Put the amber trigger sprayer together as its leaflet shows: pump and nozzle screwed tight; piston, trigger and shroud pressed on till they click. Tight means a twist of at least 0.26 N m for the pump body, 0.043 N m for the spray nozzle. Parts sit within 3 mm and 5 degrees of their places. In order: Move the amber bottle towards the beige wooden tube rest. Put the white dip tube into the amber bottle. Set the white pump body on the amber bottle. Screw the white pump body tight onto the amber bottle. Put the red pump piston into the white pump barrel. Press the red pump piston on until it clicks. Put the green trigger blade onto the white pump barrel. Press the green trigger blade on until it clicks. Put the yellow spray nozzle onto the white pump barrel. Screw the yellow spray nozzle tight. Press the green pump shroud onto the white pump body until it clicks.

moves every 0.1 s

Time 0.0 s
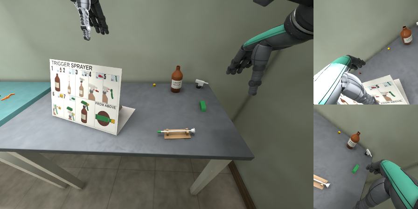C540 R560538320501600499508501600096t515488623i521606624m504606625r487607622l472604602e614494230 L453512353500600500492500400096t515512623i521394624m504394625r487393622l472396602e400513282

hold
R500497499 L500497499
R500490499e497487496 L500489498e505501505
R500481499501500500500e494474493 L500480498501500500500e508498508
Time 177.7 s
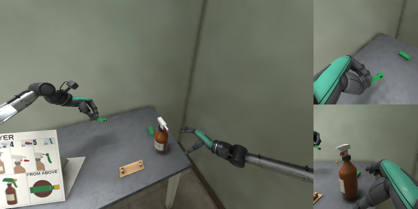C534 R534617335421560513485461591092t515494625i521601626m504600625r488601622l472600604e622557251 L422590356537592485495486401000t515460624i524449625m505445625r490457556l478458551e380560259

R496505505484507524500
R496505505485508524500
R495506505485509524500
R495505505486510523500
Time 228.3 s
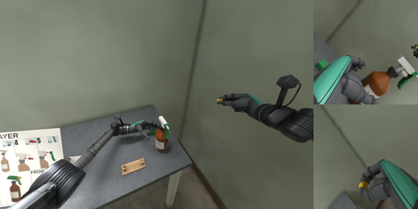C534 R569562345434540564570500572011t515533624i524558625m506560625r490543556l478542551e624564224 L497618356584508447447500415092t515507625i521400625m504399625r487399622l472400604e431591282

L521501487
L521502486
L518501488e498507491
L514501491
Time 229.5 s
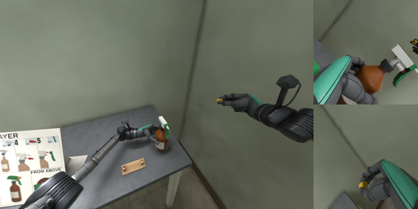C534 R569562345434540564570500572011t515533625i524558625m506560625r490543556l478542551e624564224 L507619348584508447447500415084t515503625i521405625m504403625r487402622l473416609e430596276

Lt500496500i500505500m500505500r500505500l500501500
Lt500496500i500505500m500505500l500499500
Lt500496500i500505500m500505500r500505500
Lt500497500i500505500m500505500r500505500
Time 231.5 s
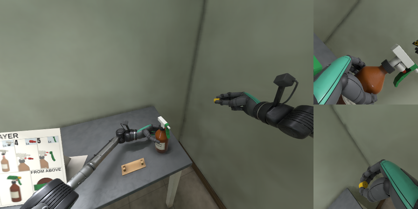C534 R565562346428542556561498579011t515533625i524558625m506560625r490543556l478542551e626558227 L507619349589508456456501410066t516495625i521415625m504414625r488415622l473418609e427599271

R474497508504476495500t501510496i499495498m500494497e502490518 L498500496499477500500
R470499507507474496500t501512496i498494498m500493497e496507522 L498500495500476500500
R467502504511474498500e493516521 L498500495500476500500t500460493
R466505501514477500500e491522517 L499500495500477499500
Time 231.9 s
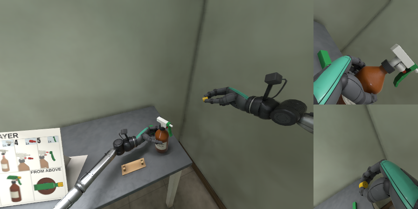C534 R553561348415542532530488595011t515533624i523558625m506560625r490543556l478542551e626558235 L507619348599508487487500401066t516495625i521415625m504414625r488415622l473418609e422605254

R466510498518480502500e483540513 L499500495500477499500
R468514495521482504500e469565507 L500500496500476499500
R472518492523485505500e453579501 L501500496499476500500
R476521491525488505500 L501500495499476500500
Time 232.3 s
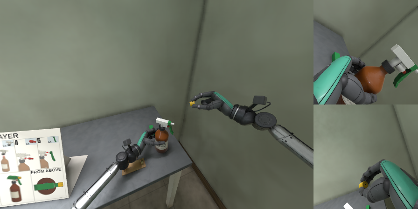C534 R540567346407532519506463593011t515533624i523558625m506560625r490543556l478542551e614581239 L506619348598508521521500402066t515495625i521415625m504414625r488414622l473418609e421607243

R479523491527490505500 L500500495500478500500e498501490
R482525492528491505500 L500500496500481499500e510505487
R487527494528492505500 L501500497500486499500
R492528496528493506500 L501500498500490500500
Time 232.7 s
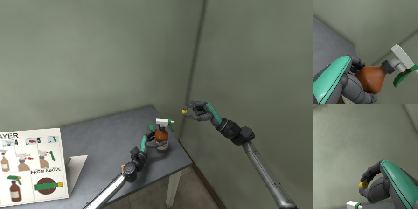C534 R532576342403518516499431572011t515533624i523558625m506560625r490543556l478542551e587604238 L506619347588507546546500411066t515495625i521415625m504414625r488414622l473418609e423608239

R496530500528493506500 L501500499500493500500
R501530503527493505500 L501500500
R502528506524493504500e484494535
R501525508520494503500e493488537
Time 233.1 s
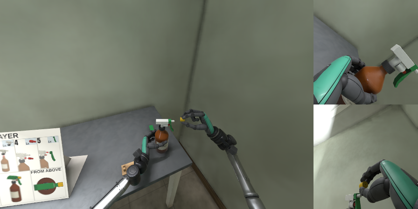C534 R532587342401505510500409542011t515533624i523558625m506560625r490543556l478542551e572606248 L506619347585507552552500414066t515495625i521415625m504414625r488414622l473418609e425609237

R496518508514496502500e495489530
R490509505508498501500
R489503502
R493500501
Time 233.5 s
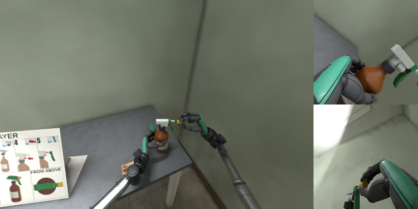C534 R529592344400501507501404529011t515533624i523558625m506560625r490543556l478542551e570603256 L506619347585507551552500414066t515495625i521415625m504414625r488414622l473418609e425609237

hold
R500500500
hold
hold
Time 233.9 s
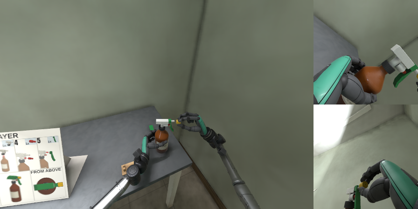C534 R528592344400501507501404529011t515533624i523558625m506560625r490543556l478542551e570603256 L506619347585507551552500414066t515495625i521415625m504414625r488414622l473418609e425609237

hold
R501500500
hold
Rt499512496
hold
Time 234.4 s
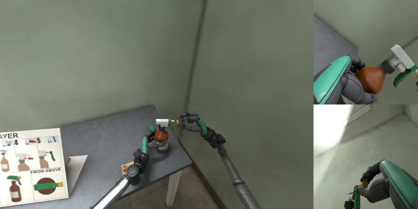C534 R529592344400501507501404529011t514533624i523558625m506560625r490543556l478542551e570603256 L506619347585507551552500414066t515495625i521415625m504414625r488414622l473418609e425609237

hold
R500500501500498500500
R499500502500496500500
R499500504500494501500
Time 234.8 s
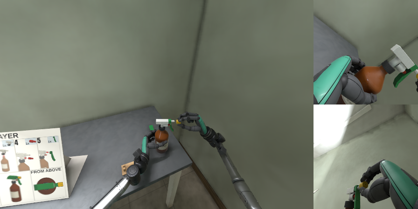C534 R529592345400501503500404529011t514533624i523558625m506560625r490543556l478542551e570602258 L506619347585507551552500414066t515495625i521415625m504414625r488414622l473418609e425609237

R498500504500494501500
R498500504500494501500
R498500503500494501500
R499500503500496501500
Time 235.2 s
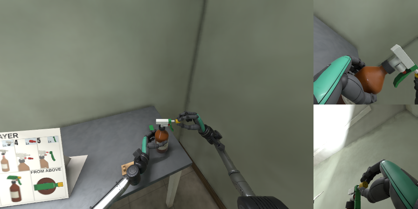C534 R528592346400499495499404530011t514533624i523558625m506560625r490543556l478542551e569599265 L506619347585507551552500414066t515495625i521415625m504414625r488414622l473418609e425609237

R499500502500497500500
hold
Rt501512496 Lt499460493m501512498r500506499
hold
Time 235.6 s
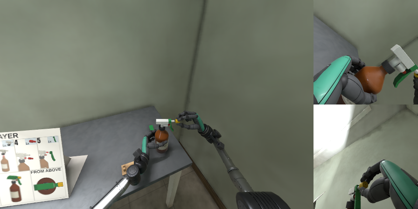C534 R528592346400499493499404530011t514533624i523558625m506560625r490543556l478542551e569597267 L506619347585507551552500414066t515495625i521415625m504414625r488414621l473418609e425609237

hold
R499500500500501501500
R498500500500502502500
R496500500500502502500
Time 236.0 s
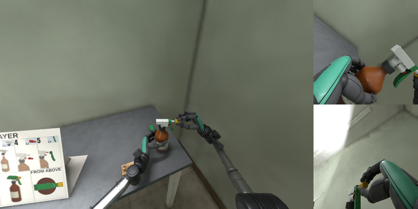C534 R527592346400498495501404530011t514533624i523558625m506560625r490543556l478542551e568598266 L506619347585507551552500414066t515495625i521415625m504414625r487414621l473418609e425609237

R496500500
R497500500
R497500500
R496500500
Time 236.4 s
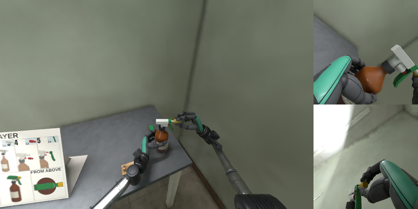C534 R526592346400497495501404530011t514533624i523558625m506560625r490543556l478542551e567598266 L506619347585507551552500414066t515495625i521415625m504414625r487414621l473418609e425609237

R496500500
R496499500
R496499500
R496500500
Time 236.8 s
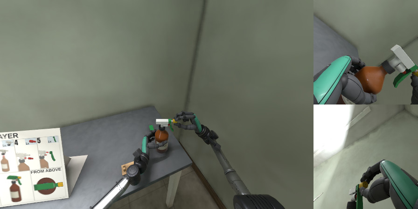C534 R524592346400497495501404530011t514533624i523558625m506560625r490543556l478542551e567599265 L506619347585507552552500414066t515495625i521415625m504414625r487414621l473418609e425609237

R496500500
hold
R498499500
hold
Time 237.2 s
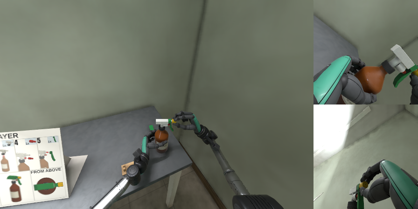C534 R523592346400497495501404529011t514533624i523558625m506560625r490543556l478542551e566599265 L506619347585507552552500414066t515495625i521415625m504414625r487414621l473418609e425609237

Rt502512497m500493497 Lt501460493r500507500
hold
hold
R499500500486500500500
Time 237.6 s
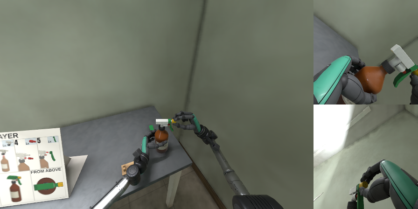C534 R523592346400497495501405531011t515533624i523558625m506560625r490543556l478542551e566599265 L506619347585507552552500414066t515495625i521415625m504414625r487414622l473418609e425609237

R499500500470501500500
R500500499457501500500e517521452
R500500499451501500500
R500500499448501500500
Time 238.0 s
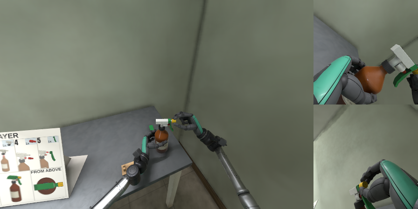C534 R523592347400496499502440580011t515533624i523558625m507560625r490543556l478542551e572606249 L506619347585507551552500414066t515495625i521415625m504414625r487414622l473418609e425609237

R500500500448501500500e551492467
R500500500450501500500
R499500500453501500500
R499499500455501500500
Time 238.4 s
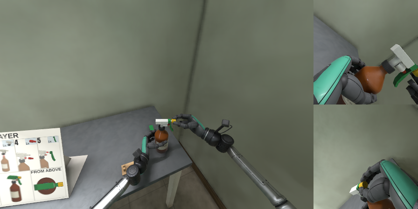C534 R523592347400497503503504600011t516533624i523558625m507559625r490543556l478542551e595598241 L506619347585507552552500414066t515495625i521415625m504414625r487414622l473418609e425609237

R499499500458501500500t499512496e563431525
R500500500459501500500
R501501500458501500500
R502501500457501499500
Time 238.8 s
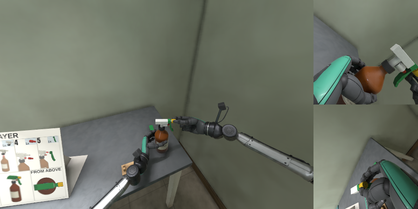C534 R523592346400499506504558581011t515533624i523558625m507559625r490543556l478542551e616571252 L506619347585507551552500414066t515495625i521415625m504414625r487414622l473418609e425609237

R501501501454500499500
R500501501451500499500
R499501501448500500500
R499500501447500499500
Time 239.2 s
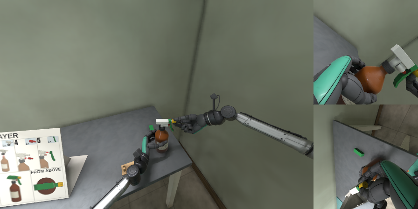C534 R524593347400504507505597525011t514532624i523557625m507559625r490543556l478542551e615561262 L506619347585507551552500414066t515495625i521415625m504414625r487414622l473418609e425609237

R499500500447500500500
R498500500447500500500
R498499500451500500500i500496498e468495535
R498499500457499500500
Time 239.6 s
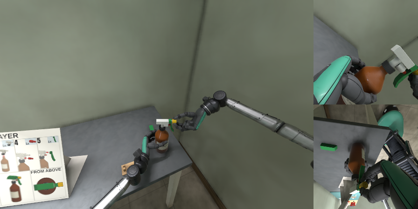C534 R525593347401509504506590456011t514533624i523557625m507560625r490543556l478542551e604559276 L506619347585507551552500414066t515495625i521415625m504414625r487414622l473418609e425609237

R498499500470499501500
R498500499486500501500
hold
Rt501508498i499498500m500495498
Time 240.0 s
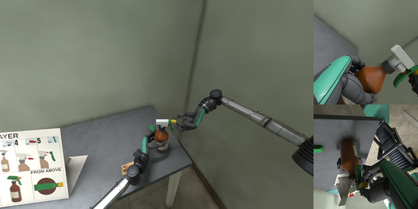C534 R524594347400509503506580440011t514533624i524557625m507560625r490543556l478542551e598559281 L506619347585507551552500414066t515495625i521415625m505414625r487414622l473418609e425609237

hold
Rt500504499i500498499m500498499
Rt499500500i500499499m499500500
Rt500499500i500501500m500501500
Rt500499500i500502500m500502500
Rt500498500i500502500m500502500
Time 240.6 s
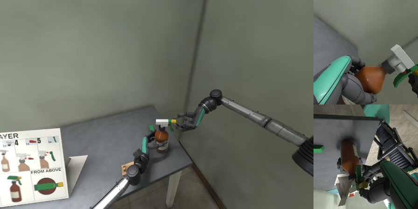C534 R524594347400509503505580440015t514530624i524559625m507562625r490543556l478542551e598559281 L506619347585507551552500414066t515495625i521415625m504414625r487414622l473418609e425609237

Rt500497500i500503500m500503500
hold
R500499500t500499500i500504500m500502500r500498503l500499501
Rr500498506l501498505
Rt501500500m500501500r500499505l500499504
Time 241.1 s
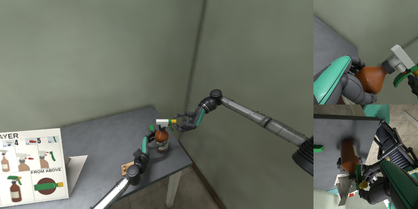C534 R524593347400509503505580440021t514528624i524564625m506565625r490541560l479540554e598559281 L506619347585507551552500414066t515495625i521415625m504414625r487414622l473418609e425609237

R500500500509500500500i500501500r500500503l500499503
R500500500523499500500r500500502l500500502
R500500499537499500500r500500502
R500499499546500500500i500501500r500500502l500500502e532500469
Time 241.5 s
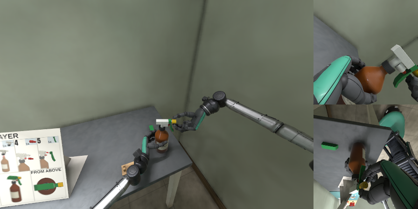C534 R524594347400508504506596473022t515528624i524565625m506565625r490541563l478540557e604559276 L506619347585507551552500414066t515495625i521415625m504414625r487414622l473418609e425609237

R501499499551500500500r500500502
R501500499552500500500r500500502l500500502
R500499499552499500500r500500502
R500499499553499500500l501500501
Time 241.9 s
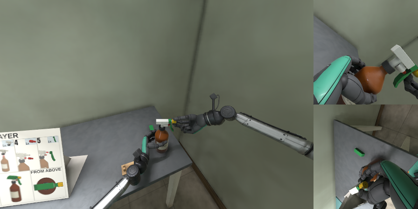C534 R524593347400503506506590544022t515528624i524565625m506565625r490541566l478540559e615561262 L506619347585507551551500414066t515495625i521415625m504414625r487414622l473418609e425609237

R500499499550500501500
R500500499546500501500
R499500500543500501500
R499501500542500501500
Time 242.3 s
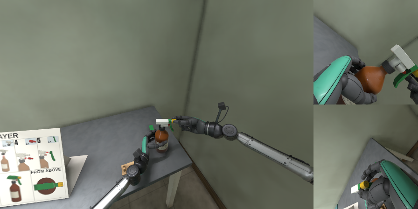C534 R523592346400499504504545589022t515528624i524565625m506565625r490541566l479540559e615572252 L506619347585507551551500414066t515495625i521415625m504414625r487414622l473418609e425609237

R499501500541500501500
R501502500542501501500
R502502501544501501500e432564478
R502503500547501501500
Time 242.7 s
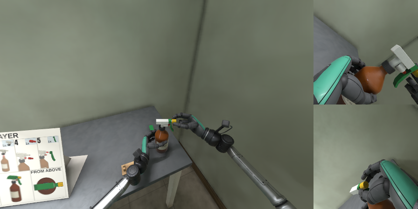C534 R523592346400497502502485599022t515528624i524566625m506565625r490541566l479540559e596598241 L506619347585507551552500414066t515495625i521415625m504414625r487414622l473418609e425609237

R501502500550500502500
R500502500552499502500e441515526
R499501500553499501500
R499499501551499501500
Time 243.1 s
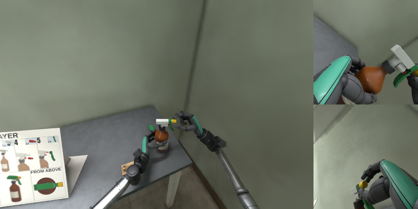C534 R523593346400497498502423564022t515528624i524566625m506565625r490541566l479540559e572606250 L506619347585507551552500414066t515495625i521415625m504414625r487414622l473418609e425609237

R499499500545499501500
R499499500534499501500
R500499499518499501500
R500499499506499500500
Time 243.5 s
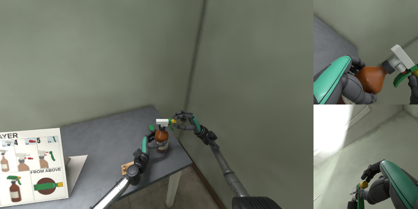C534 R523592346400496496502404530022t515528624i524566625m506565625r490541566l479540559e566600264 L506619347585507551552500414066t515495625i521415625m504414625r487414622l473418609e425609237

hold
Rt500504500i500497500m500496500
Rt500505500i500496500m500495500
Rm500495500
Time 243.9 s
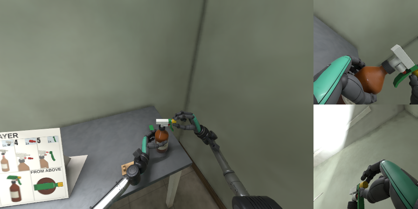C534 R523592346400497496502404529016t515531624i524562625m506562625r490541566l479540559e566599265 L506619347585507551552500414066t515495625i521415625m504414625r487414622l473418609e425609237

Ri500496500m500495500
Rt500499500i500496501m500500499
Ri500496500m500500499
Ri500495500
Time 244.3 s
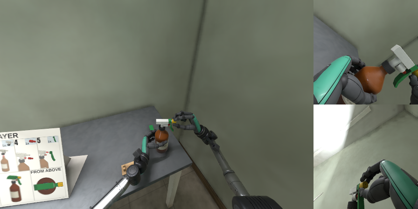C534 R523592346400497496502404529015t515530625i524558626m507562625r490541566l479540559e566599265 L506619347585507551552500414066t515495625i521415625m504414625r487414622l473418609e425609237

Ri500494500
Rt500504499i499498499
Rt500507498i499498498m500497499r500500498l500500498
R499500500495500500500r500500497
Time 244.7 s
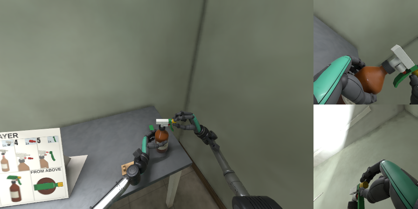C534 R523592346400497496502405530012t515532624i524557625m507561625r490541565l479540558e566599265 L506619347585507551552500414066t515495625i521415625m504414625r487414622l473418609e425609237

R499500501481500500500t500507499i499497499l500500497e507511479
R500500500467500500500t501507499i499496499m499496499r500500497
R501500499456500500500t501508498i499495498m499495498r500500497l501501498
R500500499450501500500t501509497i499494498m499494497l501501498
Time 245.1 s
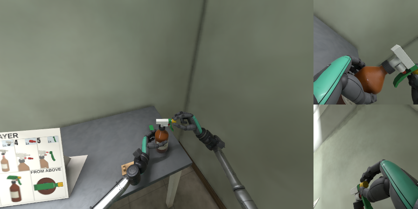C534 R523592346400496497501430571011t515533624i524557625m506561625r490541561l479540555e570605253 L506619347585507551552500414066t515495625i521415625m504414625r487414622l473418609e425609237

R500500500447502500500t500510497m500494497r500500497l500501498e542501458
R500500500448502500500l500500498
R500500500451501500500m500494498r499501497l500500498
R499500500454501500500l500501498
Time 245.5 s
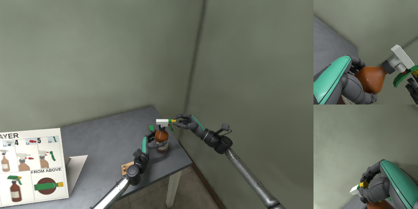C534 R523592346400496503503493600010t516533624i524556625m506561625r490541558l479541552e590601241 L506619347585507552552500414066t515495625i521415625m504414625r487414622l473418609e425609237

R499500501456501500500r500501498e570438520
R499500500458500500500
R501501500459500500500t499508497i499496498m500495498r500501499
R501501500458501499500t499507498i499497499m500496498l500500499
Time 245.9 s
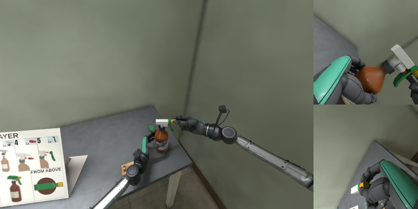C534 R523592346400498506504549587010t515533624i524556625m506561625r490542556l478542551e614575250 L506619347586507551551500414066t515495625i521415625m505414625r487414622l473418609e425609237

R501501501457501499500r499501499
R501501501453501499500t500509498i499496499m500495498
R501501501450500499500t500511497m500494498
R500500500448500499500
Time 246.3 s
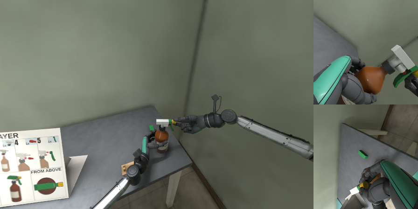C534 R524593347400503507506592538011t515533624i524556625m507561625r489543556l478542551e616561260 L506619347586507551551500414066t514495625i521415625m505414625r487414622l473418609e425609237

R499500500447500500500
R498500500447500500500
R498500501448500500500m499494497e470493537
R499500500453500500500
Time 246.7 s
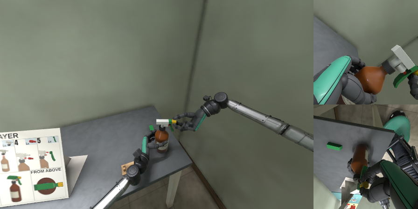C534 R524593347400508505506594465010t514533624i524556625m506561625r489543556l478542551e606559274 L506619347586507551551500414066t514496625i521415625m505414625r487414622l473418609e425609237

R499499500461500500500
R499499500476499500500t501512496i499495498m500492497
R499499499490499500500
R500499499t501510498i499496499m500493498
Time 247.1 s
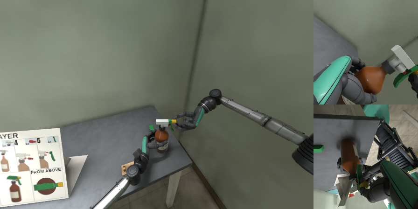C534 R524593347400509502506579439010t515533624i524556625m507561625r489543556l478542551e598558281 L506619347586507551551500414066t514496625i521415625m505415625r487414622l473418609e425609237

Rt501508498i499497499
Rt501507498i499497499m499495498
Rt500503499i500499499m500498499
Rt499500500i500500499m500500499
Rt500499500i500501500m500501500
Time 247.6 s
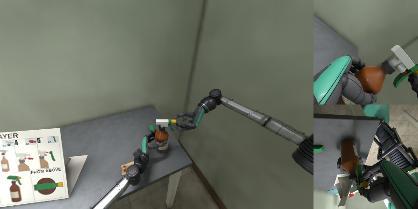C534 R524593347400509502506580440013t515532624i524557625m507562625r489543556l478542551e598558282 L506619347586507551551500414066t515496625i521415625m505414625r487414622l473418609e425609237

Rt500498500i500501500m500502500
Rt500498500i500502500m500502500
Rt500497500i500503500m500503500
Ri500503500m500502500
Rt500499500 Lt502460493m499511499r501507500
Ri500504500r500499502l500499501
